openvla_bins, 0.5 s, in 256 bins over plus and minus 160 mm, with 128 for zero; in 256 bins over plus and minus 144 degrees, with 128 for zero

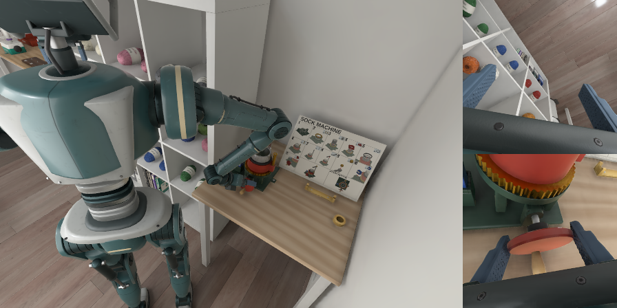R 65 129 1002, 65 24 72, 74 2 -67, 77. L -632 -347 874, -6 76 65, -98 8 -19, 110. Base. Camera 801, 6 -76 -65

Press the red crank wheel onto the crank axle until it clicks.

134 123 134 128 128 128 157 128 128 128 128 128 128 255 128 128 128
